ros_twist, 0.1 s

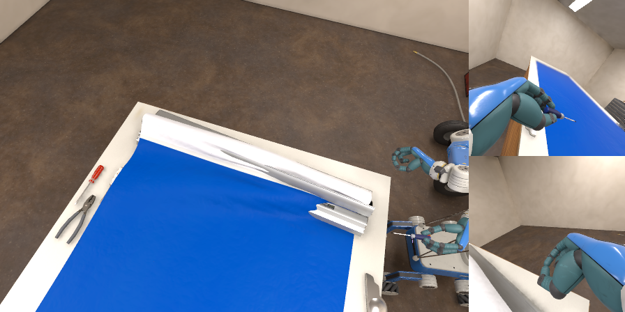R 684 -26 202, 78 0 -63, 0 -100 0, 0, tips 17 37 106, 19 53 108, 6 44 68. L 633 266 243, 94 0 -34, 0 -100 0, 7, tips 15 -36 124, 24 -58 125, 6 -58 125. Base. Camera 1218 626 1161, 4 -52 -85, -99 -13 4

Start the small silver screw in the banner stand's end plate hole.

right_twist: {linear: {x: 0.000, y: -0.013, z: -0.001}, angular: {x: 0.03, y: 0.00, z: 0.00}}
right_gripper: {position: 0.000}
right_thumb: {thumb_x: 0.000, thumb_y: 0.000, thumb_z: 0.000}
right_index: {index_x: 0.000, index_y: 0.000, index_z: 0.000}
right_middle: {middle_x: 0.000, middle_y: 0.000, middle_z: 0.000}
left_twist: {linear: {x: 0.001, y: -0.013, z: 0.002}, angular: {x: 0.03, y: 0.00, z: 0.00}}
left_gripper: {position: 0.000}
left_thumb: {thumb_x: 0.000, thumb_y: 0.000, thumb_z: 0.000}
left_index: {index_x: 0.000, index_y: 0.000, index_z: 0.000}
left_middle: {middle_x: 0.000, middle_y: 0.000, middle_z: 0.000}
cmd_vel: {linear: {x: -0.017, y: 0.109}, angular: {z: -0.12}}
